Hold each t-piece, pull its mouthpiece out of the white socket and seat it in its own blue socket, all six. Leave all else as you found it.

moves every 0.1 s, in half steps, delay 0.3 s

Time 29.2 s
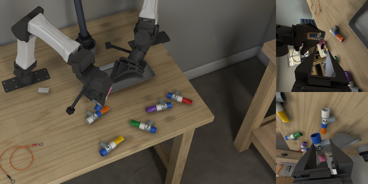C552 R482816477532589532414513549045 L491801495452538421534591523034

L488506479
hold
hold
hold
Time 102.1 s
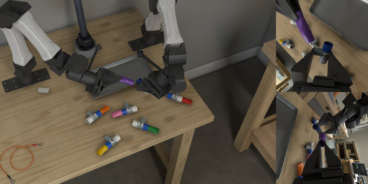C552 R503805498592538494535411471011 L520816496447585491540534585045

hold
hold
hold
R510500500
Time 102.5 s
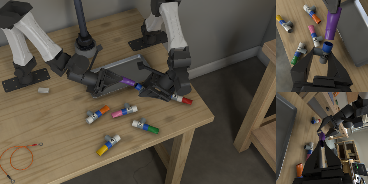C552 R504806498592538494535411471011 L521816492444582490511519598045

R516504503
R518504502
R516504499
R511508496
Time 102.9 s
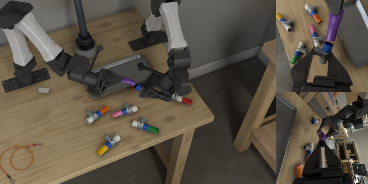C552 R505806498592538495535411471011 L521816492444582490510519598045

R505516497
R498522498
R495526497
R496522499 L496494501502496498500
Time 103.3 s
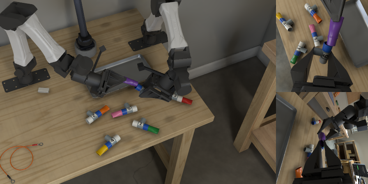C552 R507807498593537495534411471011 L521816492445583490510519598045

R502516500 L498492502502490490500
R506510501 L500488502504486482500
R508502502 L500486502504484480500
R508500502 L495486503503486486500
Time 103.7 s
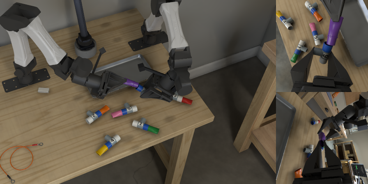C552 R508809498594535494532410472011 L522817492448584489509518598045

R506498501 L491488504502490492500
hold
L485488501
R502498498 L485488501500498508500
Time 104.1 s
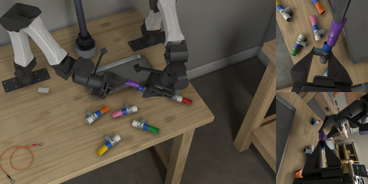C552 R509809498593536495533410471011 L524816492461591487504516599045

hold
hold
R496496499 L484490501501500513500
R490492500 L482492500501502516500
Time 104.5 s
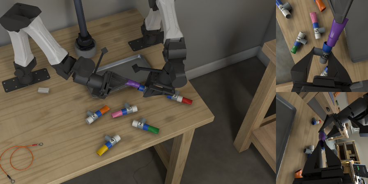C552 R509809498593537495534411471011 L524816492465593486503516599045

R480490500 L482494498499506522500
R475488501 L484496499499510524500
R479488502 L486498497499512524500
R486488499 L490500498499512524500
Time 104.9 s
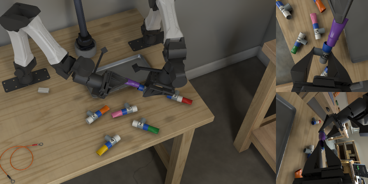C552 R508808498593537495534411471011 L524816492463592486503516599045

R494490499 L494502499498510520500
R498494502 L496500499499508514500
hold
hold
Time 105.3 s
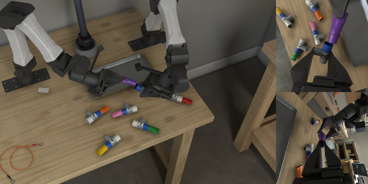C552 R505806498593537494533410471011 L522816491449585489507517598045

hold
R501500496
R504504493
R505506495
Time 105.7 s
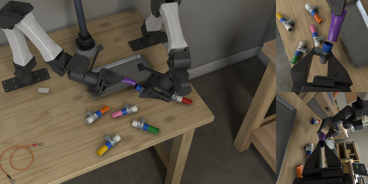C552 R505805498593537494534411470011 L521816491444582490509518598045

R507504497
R509502498
R511502498
R509508498
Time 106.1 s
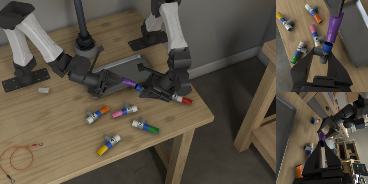C552 R505806497592538494534411470011 L521816491444582490509518598045

R503514497
R498520498
R498522500 L498498500500500502500
R500518498 L500498500499498496500
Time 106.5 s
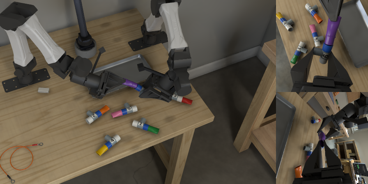C552 R506808496592538494534411470011 L521816491444582490509518598045

R502514498 L502496502499496487500
R506506499 L505492503500494482500
R508500502 L505492503501492478500
R506500501 L503494503502494480500
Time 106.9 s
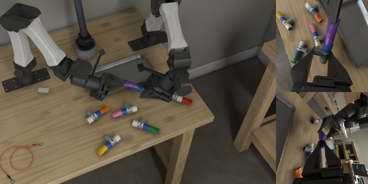C552 R507810496593535494532410471011 L521816491446584489509518598045

R504498499 L501496504501496486500
L499496504500498492500
L497496503500498498500
hold
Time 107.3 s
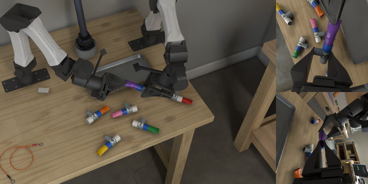C552 R508809496593537495534410471011 L522815491458590487508517598045

hold
R508502491500504502500 L472480508503500513500
R513506486497508503500 L448462513505500526500
R516510483491508504500 L430446520506502540500
R515514479485508505500 L419434524506502550500
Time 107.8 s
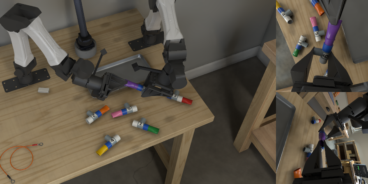C552 R508809496593537495534411471011 L523815491461591487507517598045

R513512478466502505500 L413428526508504557500
R509510475447496507500 L411424526509506563500
R509506477433490508500 L410422528509506565500
R509506477425486508500 L410422530510504568500
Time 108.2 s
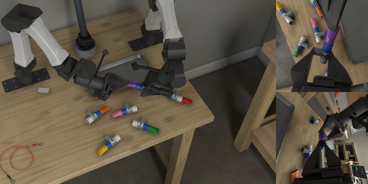C552 R510810496593537494535409478011 L520814491459590486506518598045

R509502479429486505500 L409422532512504566500
R509500479442490504500 L407422531514502560500
R507502479480506500500 L405422533515502556500
R507504479517520497500 L411430534514500550500
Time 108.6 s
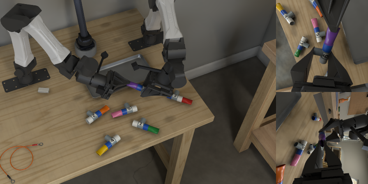C552 R511810496593537493538409518012 L521814491459590485508520598045

R505502487525520497500 L435452525512500539500
R502498492517512497500 L466476513509498526500
R498496498507504497500 L499498506507496508500
R495494503506500499500 L524512501504494491500
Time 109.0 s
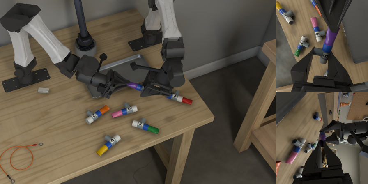C552 R511810496592538494538409517011 L521814491462591485508519598045

R497494505 L528514502503494488500
L522512501
R500496500 L506506499503496497500
R501498496500502498500 L496500499502498502500
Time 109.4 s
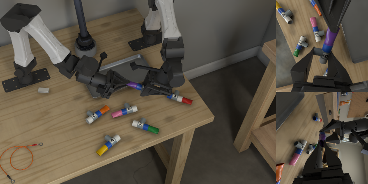C552 R510810496592538495538409514011 L523815492464592486507518598045

L496498499502498502500
L498500500
hold
hold
R500496498500502498523
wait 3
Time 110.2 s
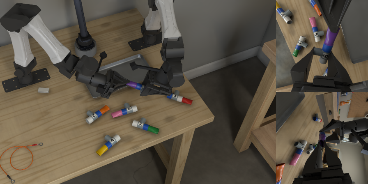C552 R510810496592538495538409514011 L522815492463592486507517598045

R497494497500502500500
R484492497
R467486499500504502500 L500502502498506500500
R449478501498504508500 L499506506495518495500
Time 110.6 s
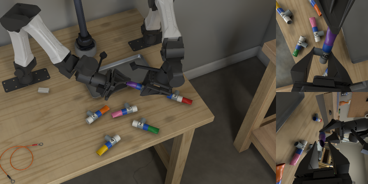C552 R510810496593537494538408513034 L522815492463592486507517598045

R444474504496506509500 L501510515486544489500
R450478506496506511500 L508516522477572481500
R465488503 L513520527471596475500
R479496502499502506500 L518522528469612473500
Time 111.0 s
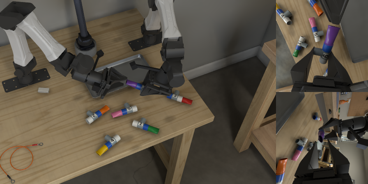C552 R505807496592538493539409513034 L522815492463592487511519598045

R492502500499502504500 L524524523469618471500
L529524516471620471500
L533524509473620472500
L536524502477622473500
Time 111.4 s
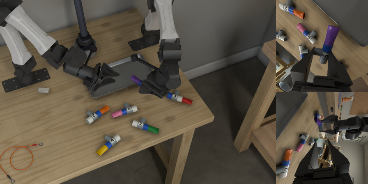C552 R498804497590543490544411514034 L524819497471595490570529565045

L537522491479622473500
L533522480481622473500
L529522469483624474500
L525522458487622475500
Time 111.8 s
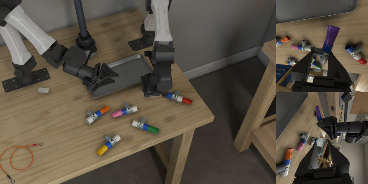C552 R498804497590543489544411514034 L530823499481598492598518492045

L519528457490614478500
L513536460494596480500
L507544469495570487500
L504550482498540491500
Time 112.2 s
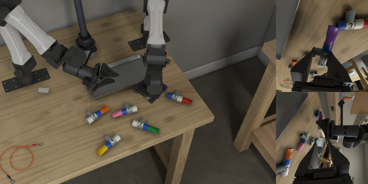C552 R498804497590543489544411514034 L535827493491599493564500423045

L502544492499518496500
L502532498
L502518498
hold
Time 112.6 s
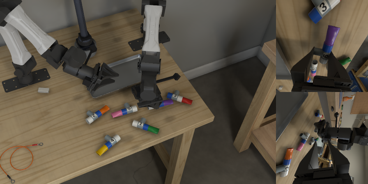C552 R498804497590543489544411514034 L536835488496600493529494405045

L502504500
hold
hold
L502502498500502498519
